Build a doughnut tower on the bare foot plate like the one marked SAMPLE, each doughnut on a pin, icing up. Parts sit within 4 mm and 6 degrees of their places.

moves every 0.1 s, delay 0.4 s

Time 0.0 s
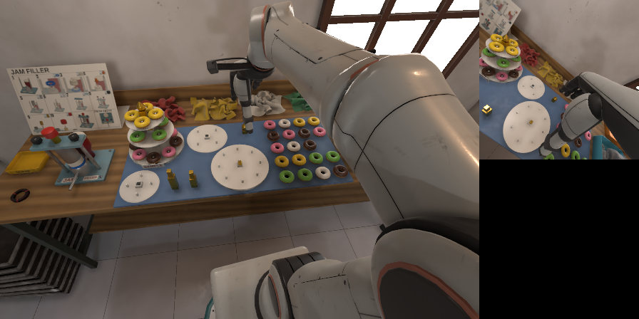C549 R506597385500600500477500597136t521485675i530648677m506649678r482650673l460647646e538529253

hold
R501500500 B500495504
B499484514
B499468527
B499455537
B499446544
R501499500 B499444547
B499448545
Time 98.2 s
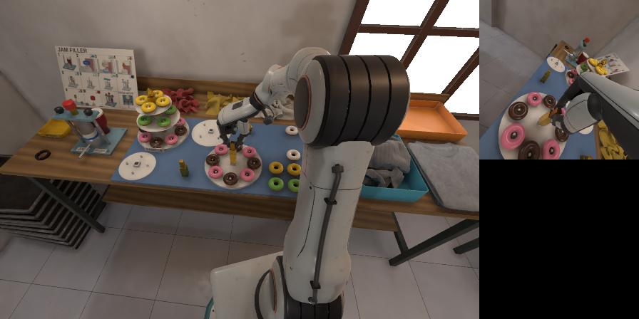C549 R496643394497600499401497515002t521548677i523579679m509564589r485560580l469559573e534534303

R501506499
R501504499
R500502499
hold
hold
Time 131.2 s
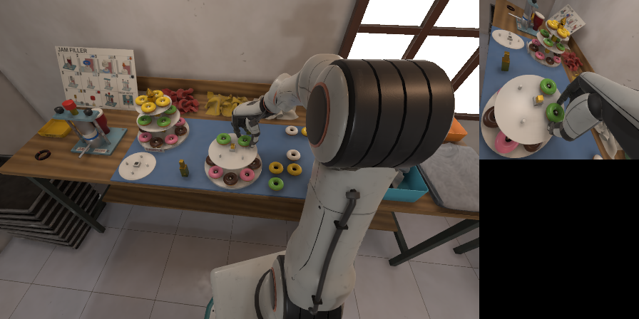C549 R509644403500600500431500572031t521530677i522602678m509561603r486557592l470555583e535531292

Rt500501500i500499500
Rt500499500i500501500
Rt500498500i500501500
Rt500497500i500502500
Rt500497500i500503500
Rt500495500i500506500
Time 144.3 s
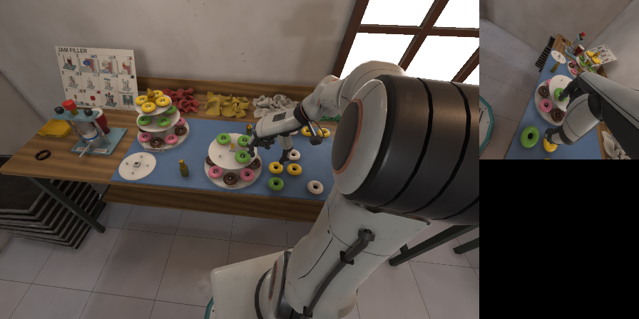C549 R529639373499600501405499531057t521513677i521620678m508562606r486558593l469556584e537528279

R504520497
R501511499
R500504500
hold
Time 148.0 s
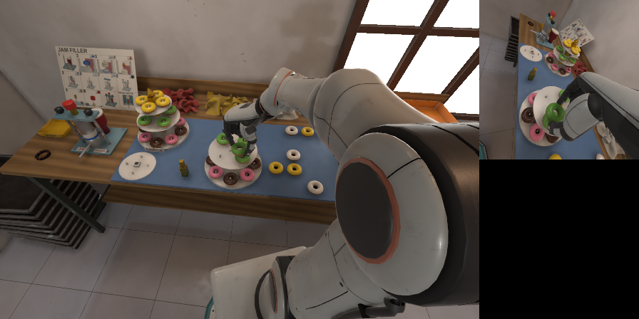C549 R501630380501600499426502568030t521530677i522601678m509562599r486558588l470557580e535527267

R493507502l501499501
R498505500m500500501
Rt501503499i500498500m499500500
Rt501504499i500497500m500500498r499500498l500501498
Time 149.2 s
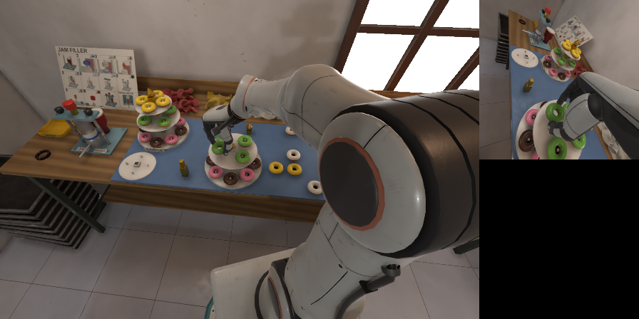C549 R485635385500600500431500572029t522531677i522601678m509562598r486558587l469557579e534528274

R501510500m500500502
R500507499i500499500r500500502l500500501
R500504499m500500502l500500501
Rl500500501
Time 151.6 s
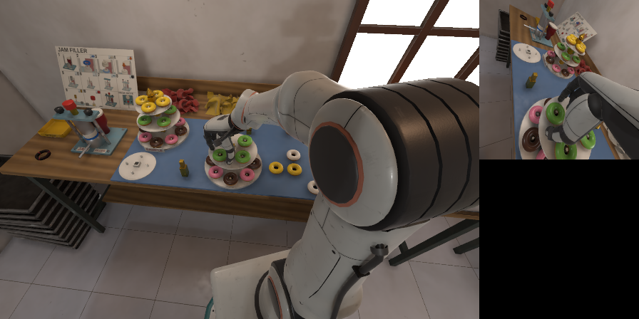C549 R485644384500600500431500572049t521518677i522615679m509561605r486558593l469556584e533528278

R471485498500485500500
R468494497500482500500
R468500497500481501500
R469501498500481501500
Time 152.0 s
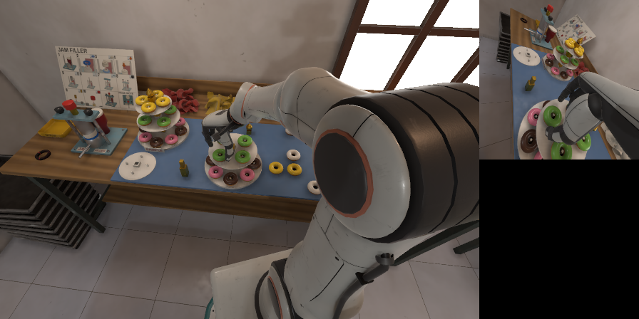C549 R483638384500600500429500570049t521518677i522615679m509561605r486558593l469556584e533528276

R470503498500481501500
R469505497499482502500
R468508497499482502500
R467510497500483501500
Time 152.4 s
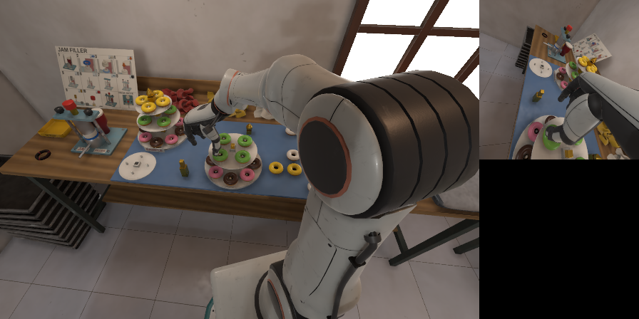C549 R470635383501600500413501550049t521518677i522615679m509561605r486558593l469556584e530528282

R474516498500487501500
R483519498500493501500
R493515499
R499508499500500502500
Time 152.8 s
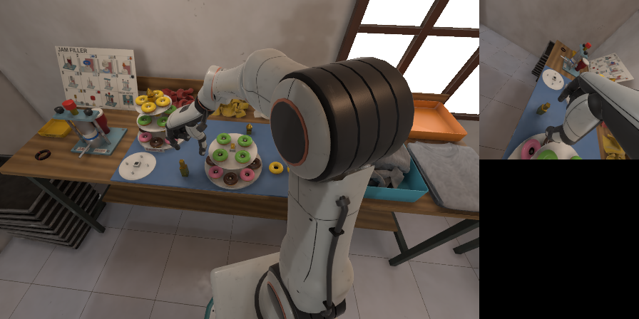C549 R454637382501600500402501520049t521518677i522615679m509561605r486558593l469556584e523532295

hold
R501500499500500501500
hold
hold
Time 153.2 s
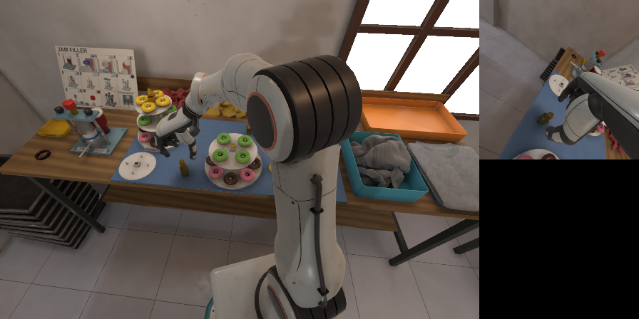C549 R447644382501600500401501511049t521518677i522615679m509561605r486558593l469556584e520534300

R501508499500501500500t500505500i500498500
R501517499t500507500i500496500
R501521499500501500500t500506500i499495499
R501518500t500504500i499495499
R501512500t500504500i500495500
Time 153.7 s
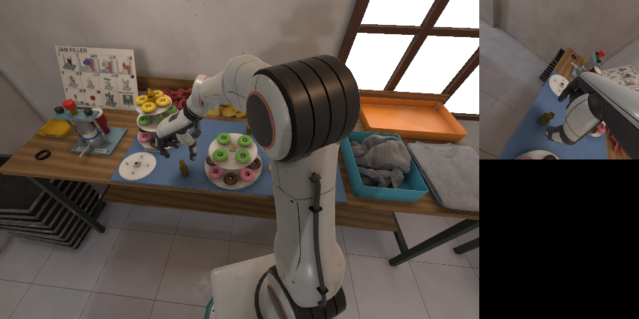C549 R447645381500600500401500511049t521518677i522615679m509561605r486558593l469556584e520534300

R501507499i500495500
Rt500504500i500495500
R501500499t500505500i500495500
Rt500505500i500495500
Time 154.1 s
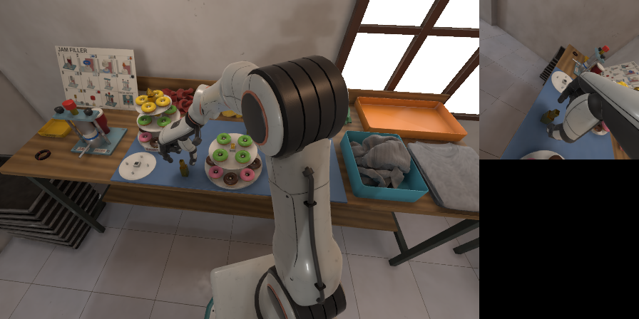C549 R447654382500600500401500512038t521525677i521609678m509561605r486558593l469556584e518536304

Rt500505500i500495500
Rt500504500i500495500
Rt500504500i500495500
Rt500504500i500495500
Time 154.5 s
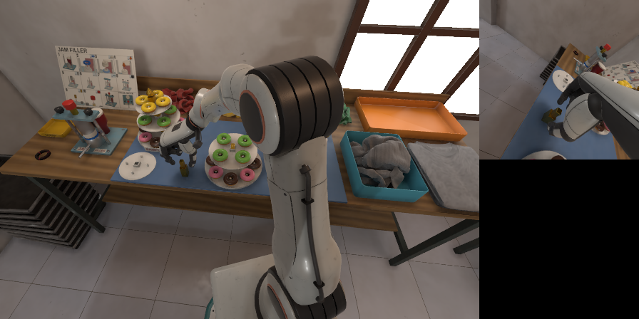C549 R447655382500600500401500512031t521530677i521604678m509561605r486558593l469556584e518536304

Rt500505500i500495500
Rt500505500i500495500
Rt500505500i500495500
Rt500505500i500495500
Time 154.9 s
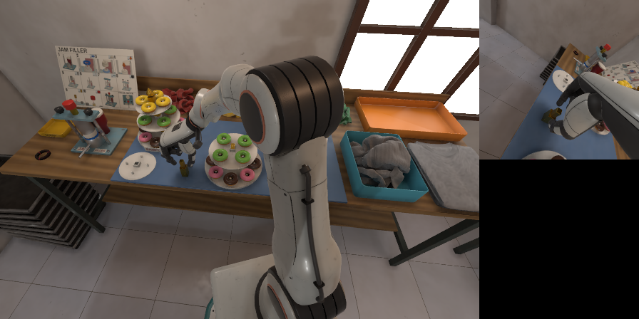C549 R447655382500600500401500512023t521535677i522598678m509561605r486558593l469556584e518536304

Rt500505500i500495500
Rt500505500i500494500
Rt500505500i500494500
Rt500505500i501494500
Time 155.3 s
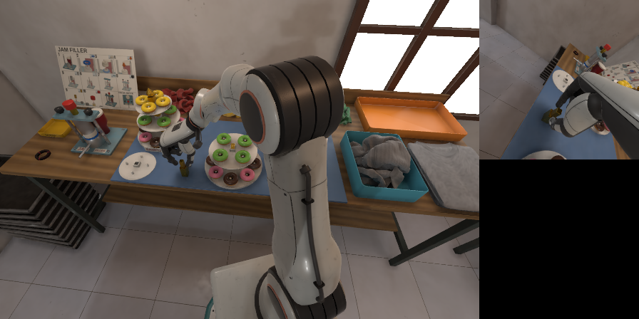C549 R447655382500600500401500512014t522541677i522592678m509561605r486558593l469556584e518536304

Rt500505500i501494500
Rt500501499i500498499
R501498499t500506498i500494498m500500499r500500499l501500499
R501493499t501511496i502490496m500500496r500500496l501501496
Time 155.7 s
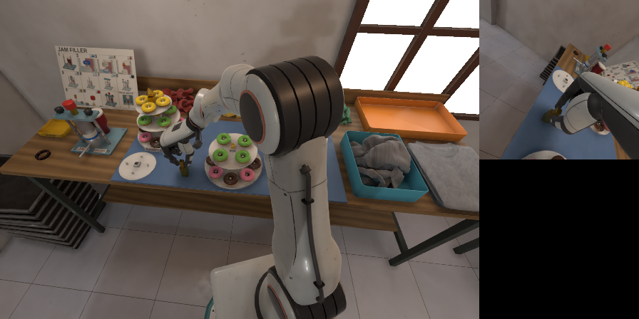C549 R447655382500600500401500512003t522548677i522584679m509561605r486558593l469556584e518536304

R501486499t501513496i502488496m500500495
R501475500m500500495r499500496l501501496
R503467500i502488496m500500495r499500496l501501497
R511459502i502488496m500500496r500501496l501501497
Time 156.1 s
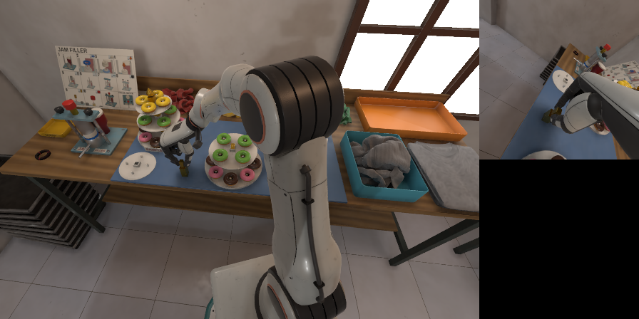C549 R447655381500600500401500512001t522549677i522582678m509562604r486558593l470556584e519536304

R521457505m500500496r500501496l500501497
R530458507m500500496r500501496l500500497
R536464508m500500496r500501496l500501497
R541469510499499500500m500500496r500501496l500501497
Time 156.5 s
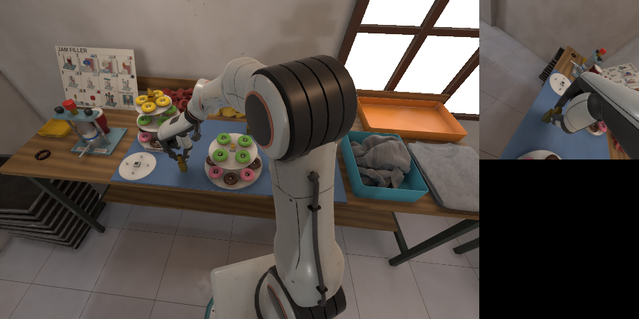C549 R448645382500600500401500512000t522550676i523581678m509562598r486558588l470557579e520534300

R545473511
R547478511m500501497r499502498l500501498
R548482511
R545487510500499499500
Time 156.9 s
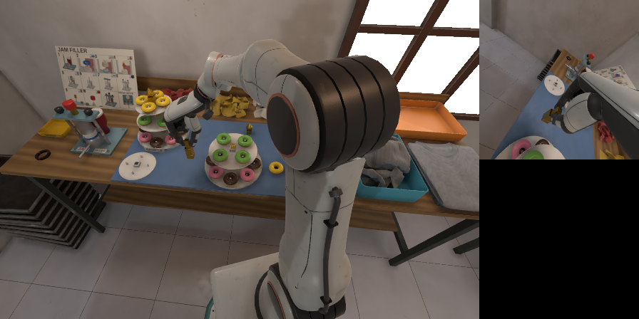C549 R459628384500600501401500512000t522550676i523581678m509562593r486559583l469558575e526531294

R543491509
R536498508
R529504507
R517509504
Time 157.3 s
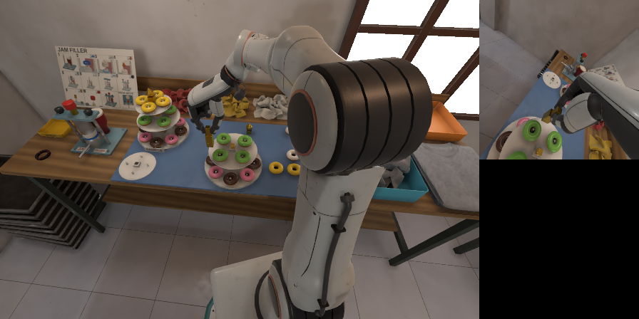C549 R481617390499600500401499512001t522550676i523581678m509563589r486561579l469560572e532530292

R508512501
R502510499
R501505499
R500501499
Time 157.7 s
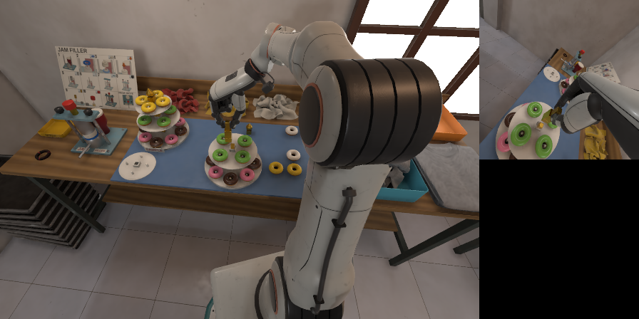C549 R494617393499600501401499511001t522550676i523581678m509563589r486561579l469560572e533531294

R500500499
hold
hold
R502501500500501501500
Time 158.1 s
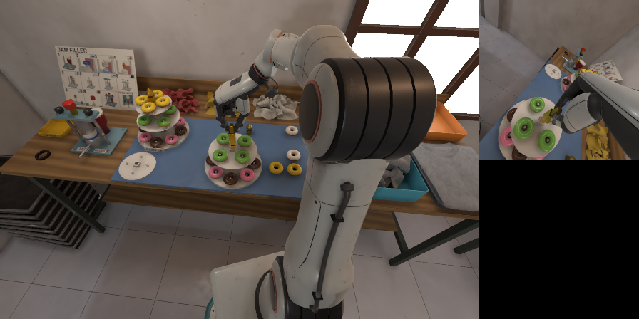C549 R496621394500600500401500511001t522550676i523581678m509563589r486561579l469560572e534531296

R502503500500501502500
R502504500
R501503500500500501500
R501503500t502512496m500501500
R501503499
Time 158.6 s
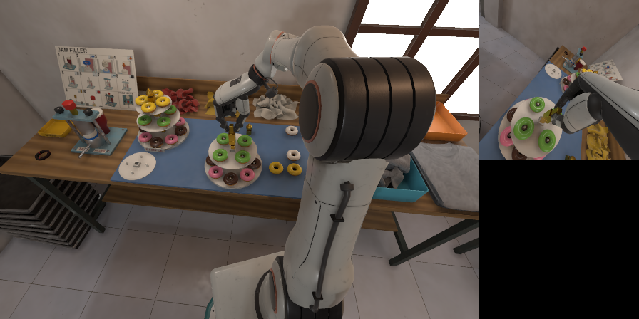C549 R497622394499600500401499512001t522550676i523581678m509563589r486561579l469560572e534532296

R501503499
R500503499
hold
hold
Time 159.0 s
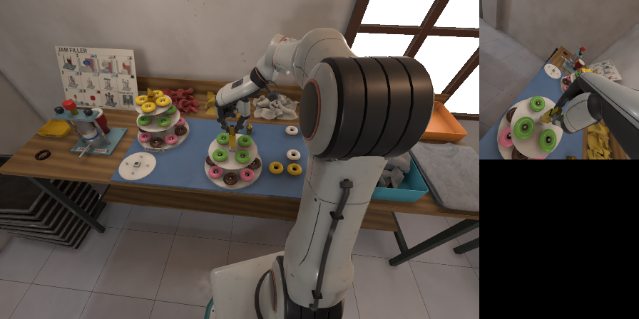C549 R497623394498600500401498512001t522550676i523581678m509564589r486561579l469560572e534532297

hold
R501503499500502500500
R501506499500503500500
R501506499
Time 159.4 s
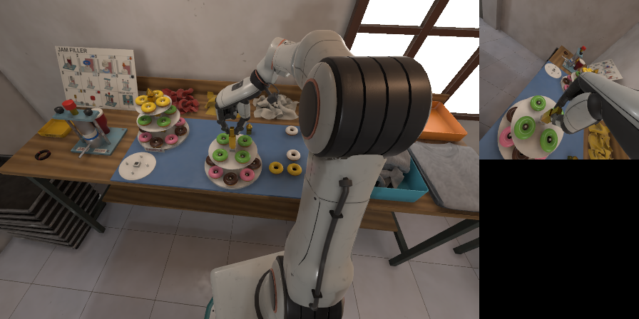C549 R497625394498600500401498512001t522550676i523581678m509564589r486561579l469560572e534532297

R500504499500501500500
hold
hold
hold
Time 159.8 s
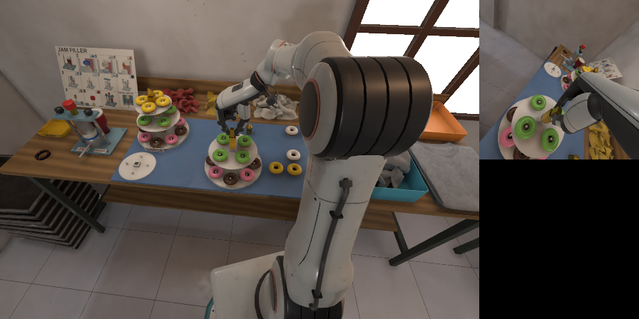C549 R497627394498600500401498514001t522550676i523581678m509564589r486561579l469560572e534532297

R501500499t501509498i501491497
Rt500503499i500497499
Rt500499500i500501500
Rt500499500i500501500
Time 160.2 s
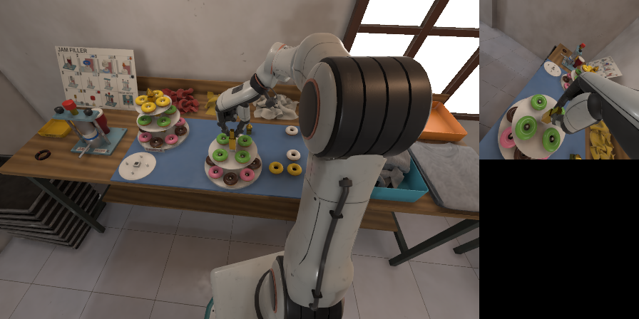C549 R497628394498600500401498515001t522550676i523581678m509564589r486561579l469560572e534532297

Rt500499500i500502500
Rt500498500i500502500
Rt500494500i499507500m500499502r500499502l500499502
Rt500489500i499512500m500501505r501496505
Rt500485500i499515500m500500507r500498508l500498505
Ri499512500m500496508r500499506l502497508
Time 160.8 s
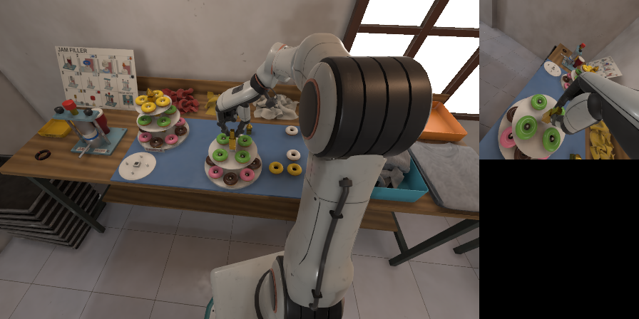C549 R497628394498600500401498515004t522548676i523583678m509564589r486561579l469560572e534532297

Rm499498509r500500503l501499505
Rm499499507r500500503l500501504
Rm500500503r500500503l500500502
Rm500500503r500500503l500500502
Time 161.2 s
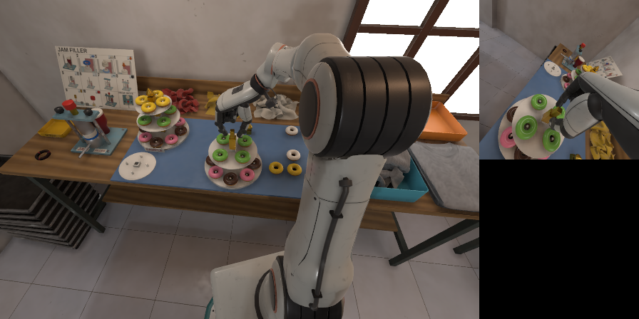C549 R497628394498600500401498515022t522537676i522596678m509564594r486557585l468558575e534532297

R500498499r500500503
R500491499r500500503l501499501
R500482499l501499501
R496470499l501499501
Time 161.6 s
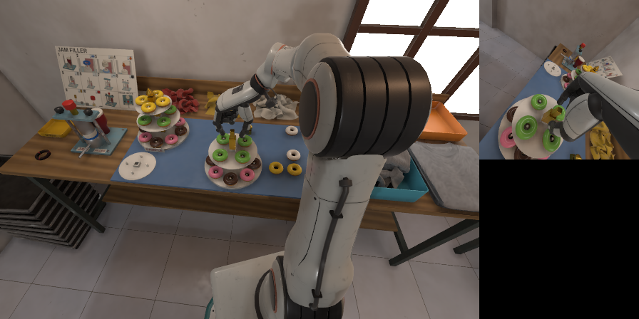C549 R497628394498600500401498515030t522531676i521603678m509561603r486558590l469557582e534532297

R488464499l501499501
R472475499
R456491499
R448505499500499500500
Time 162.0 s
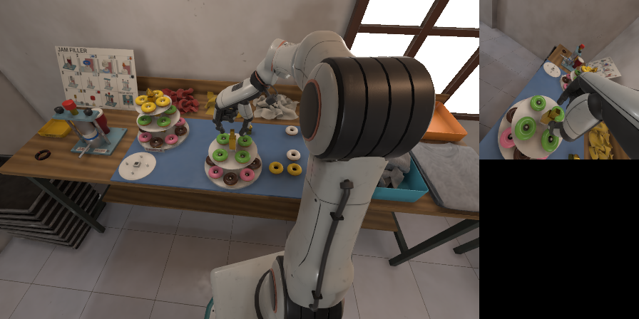C549 R496623394498600500401498515030t522531676i521603678m509561605r486557593l470556584e534531295

R449511499
R449515498501499500500
R450518498
R450521498
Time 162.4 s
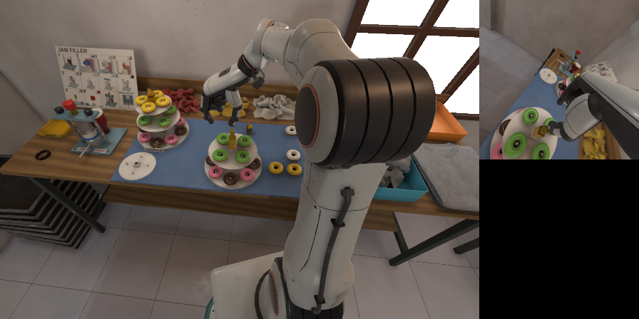C549 R485614394498600499401498515030t522531676i521603678m509561605r486557594l470555584e532531294

R452521499501500501500
R452522499501499501500
R453523498
R453525498
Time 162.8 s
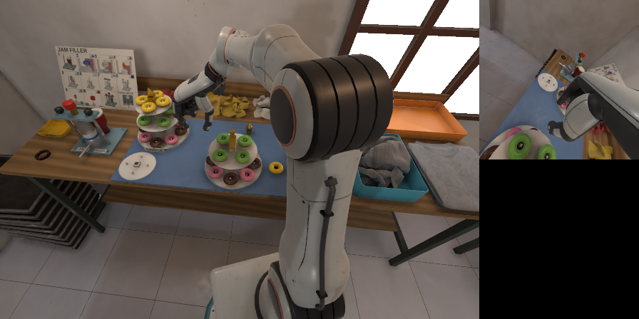C549 R462620394500600499401500513030t522531676i521603678m509561605r486557594l470555584e526533299

R454525499501500501500
R455526499501499501500
R454527498
R456527498
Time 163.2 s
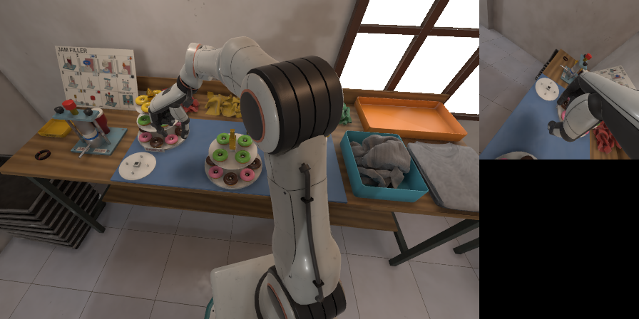C549 R441630393500600499401500512030t522531676i521603678m509561605r486557594l470555584e517537306

R457527499501500501500
R457529500
R459530499501499501500
R469526499
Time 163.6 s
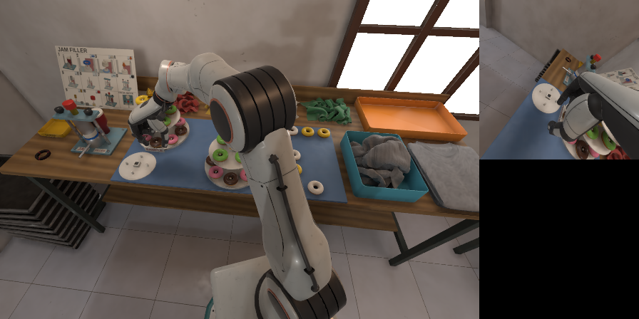C549 R418643393501600499401501511030t522531676i521603678m509561605r486557594l470555584e504547314

R479520499
R488513500
R496507500
R500502500
